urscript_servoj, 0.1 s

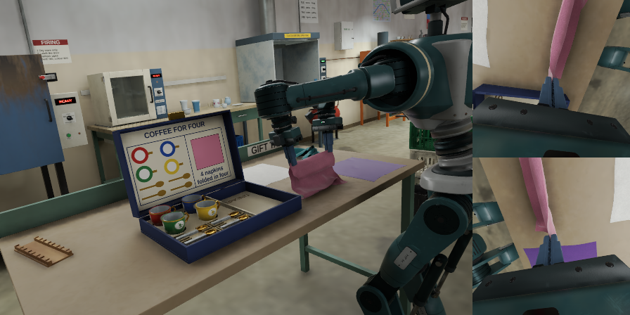R joints 91 17 -104 98 -80 69 -11, 391 12 124, -14 15 -98, 99 -2 -15, 2. L joints 82 58 -93 110 -85 81 -39, 394 228 124, -15 -15 -98, -99 1 15, 2. Torso joints 420. Base. Camera -376 1125 449, 75 -62 -24, -66 -75 -10
servoj([1.5942, 0.3045, -1.8123, 1.7076, -1.4031, 1.2127, -0.1931]) # right
rq_move(250) # right
servoj([1.4327, 1.0174, -1.6209, 1.9243, -1.4885, 1.4161, -0.6840]) # left
rq_move(250) # left
set_torso([0.420])
set_base([0.000, 0.000, 0.0000])

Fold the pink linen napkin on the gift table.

servoj([1.5592, 0.2853, -1.8003, 1.5946, -1.3557, 1.2407, -0.2917]) # right
rq_move(255) # right
servoj([1.4178, 0.9584, -1.6194, 1.8043, -1.4509, 1.4378, -0.7455]) # left
rq_move(251) # left
